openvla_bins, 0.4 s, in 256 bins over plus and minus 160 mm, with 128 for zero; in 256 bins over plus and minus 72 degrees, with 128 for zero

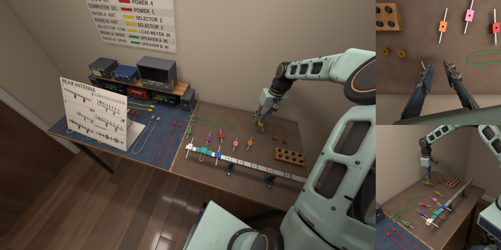R 383 -28 748, 0 63 78, -100 -4 3, 30. Head 33 52. Camera 676, 0 -62 -78

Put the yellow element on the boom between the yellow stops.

168 121 163 127 125 123 55 128 128
